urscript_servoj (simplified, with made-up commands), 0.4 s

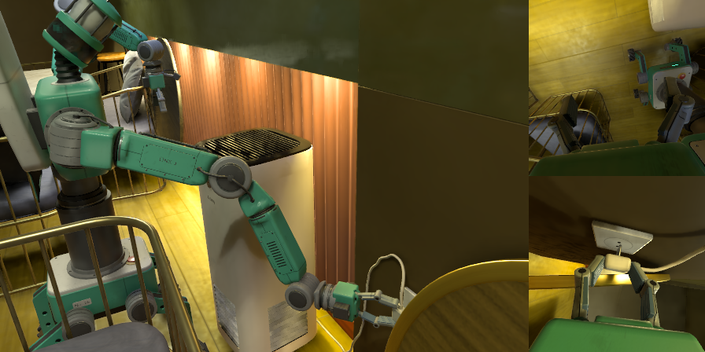R joints 76 21 -14 55 -144 -63 93, 592 -734 487, 63 -77 1, 0 1 100, 39. L joints 170 37 20 133 -46 -60 45, 330 304 801, 0 0 -100, 0 -100 0, 116. Torso joints 33. Base. Camera 43 -1335 1156, 36 85 -38, 91 -42 -6
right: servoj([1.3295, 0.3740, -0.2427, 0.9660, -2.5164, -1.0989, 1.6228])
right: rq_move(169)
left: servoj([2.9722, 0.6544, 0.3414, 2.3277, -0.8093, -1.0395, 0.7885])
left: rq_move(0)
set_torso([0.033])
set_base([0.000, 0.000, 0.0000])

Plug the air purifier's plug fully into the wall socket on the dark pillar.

right: servoj([1.3214, 0.3791, -0.2429, 0.9489, -2.5159, -1.0877, 1.6217])
right: rq_move(190)
left: servoj([2.9724, 0.6545, 0.3405, 2.3277, -0.8098, -1.0398, 0.7880])
